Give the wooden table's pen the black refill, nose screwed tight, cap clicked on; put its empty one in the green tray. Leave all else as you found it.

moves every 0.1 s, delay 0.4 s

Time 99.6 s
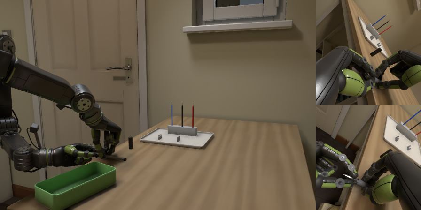C510 R457577465500600500549500587006t513534624i522555625m504555624r489543556l478542551e394498400 L447580469591500458459476412001t514461624i524446624m506443626r490458558l479459552e347569522

L501498501460501518500t501494498m500506497e501498516
L501498501475500511500
L501499500491500504500
hold
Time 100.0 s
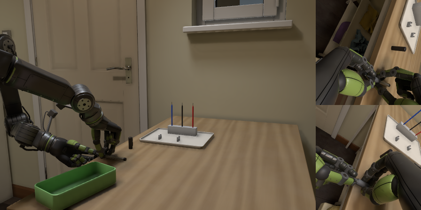C510 R457577465500600500549500587006t514534624i522555625m504554624r489543556l478542551e394498400 L447580469591500458474423442000t514459623i524445625m506443626r490458558l479459552e354569530

hold
Lt501495499m500505498
L501499500t501499500i499501500m500502499r500500501l500500501
Lt500507501i499496500m501497500r500500502l501502503
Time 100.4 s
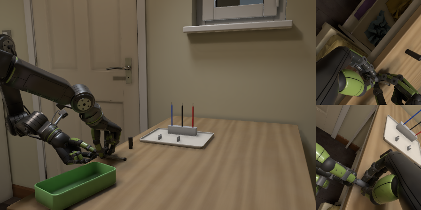C510 R457577465500600500549500587006t513534624i522555625m504555624r489543556l478542551e394498400 L447579469591500458486406470000t515458623i525444625m506443625r490458558l479459552e354568534

Lt500512501i500493500m501493500r500501506l500501504
Lt500512501i500493500m501493500r500500504
Li499495500m500495499r500500504l500500502
Lt500503500l500500502
Li499500500m500499500
Lm500501500r500501501l500500502
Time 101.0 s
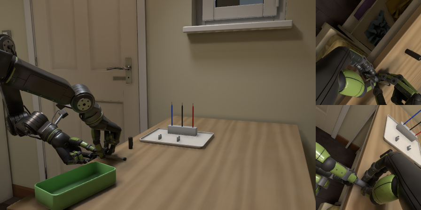C510 R457577465500600500549500587006t513534624i522555625m504555624r489543556l478542551e394498400 L447579469591500458486406469013t515466624i524438625m506438626r490459562l479460556e354568534

Lr500501501
Lm500501500
Lr500500501
hold
hold
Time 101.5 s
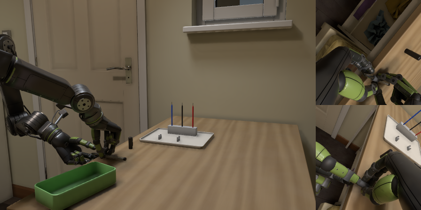C510 R457577465500600500549500587006t513534624i522555625m504555624r489543556l478542551e394498400 L447579469591500458486406469020t515471624i523436626m506435625r490459565l478460559e354568534

hold
L500500501
L500501501
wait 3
L499501500520500491500t500502500i500498500m500498500e504500497
L498503500539500483500
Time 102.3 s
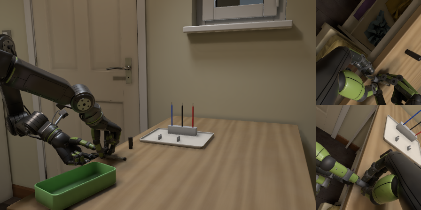C510 R457577465500600500549500587006t513534624i522555625m504554624r489543556l478542551e394498400 L447579469591500458486406469020t515471624i523436626m506435625r490459566l479460559e353568535

L498502499545500480500
L498500499545500479500e511500492
L498500499546500479500
L499500500546499479500
L499500500545499479500e516497498
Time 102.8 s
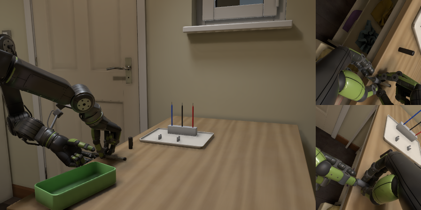C510 R457577465500600500549500587006t513534624i522555625m504555624r489543556l478542551e394498400 L446580469591501458475421444023t515472625i523434626m506434625r490459566l479460559e355568533

L499500500544500480500
L499500500544500480500
L499501500545500479500e518495507
L500501501545500479500
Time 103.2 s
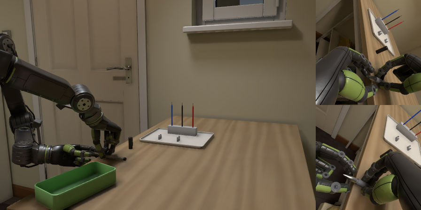C510 R457577465500600500549500587006t513534624i522555625m504555624r489543556l478542551e394498400 L446581469591501458459487410024t515473625i523434626m506433625r490459566l479460559e360568530

L501500501545500479500
L500500500545500479500e518490518
L500500500545500480500
L501500501545500480500
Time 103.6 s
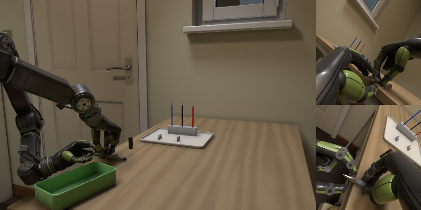C510 R457577465500600500549500587006t513534624i522555625m504554624r489543556l478542551e394498400 L445581470591500458469566431024t515473625i523434626m506433625r490459566l479460559e369565533

L501500501545500480500
L501500501545500479500e517480534
L500499500545501479500
L500499500545501480500
